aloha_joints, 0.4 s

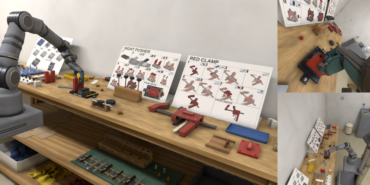R joints -25 22 -13 100 -33 71 116, 472 -8 66, 0 0 -100, 1 -100 0, 11, tips 13 27 104, 20 51 105, 6 51 105. Torso joints 493. Base. Camera -453 -1025 422, 81 52 -28, 56 -83 7
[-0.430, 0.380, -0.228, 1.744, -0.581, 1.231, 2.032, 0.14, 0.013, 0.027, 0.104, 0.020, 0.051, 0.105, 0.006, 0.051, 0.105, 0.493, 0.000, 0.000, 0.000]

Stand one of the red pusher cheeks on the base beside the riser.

[-0.430, 0.380, -0.229, 1.743, -0.582, 1.232, 2.032, 0.19, 0.013, 0.025, 0.104, 0.020, 0.053, 0.106, 0.006, 0.053, 0.106, 0.493, 0.000, 0.000, 0.000]
